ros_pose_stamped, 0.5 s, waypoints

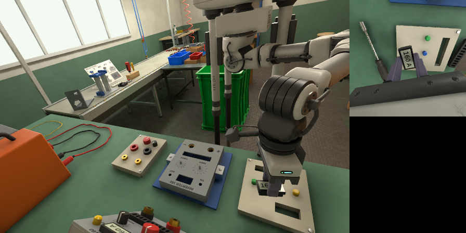R 728 176 101, 1 0 -100, -95 -32 -1, 29. Camera 1027 161 468, -70 -51 -50, -49 85 -17
pose: {position: {x: 0.7285, y: 0.1757, z: 0.1010}, orientation: {x: -0.811, y: 0.584, z: -0.001, w: 0.002}}
gripper: {position: 0.0287}

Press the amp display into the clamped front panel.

pose: {position: {x: 0.7349, y: 0.1184, z: 0.1041}, orientation: {x: -0.977, y: 0.213, z: 0.001, w: 0.000}}
gripper: {position: 0.0001}
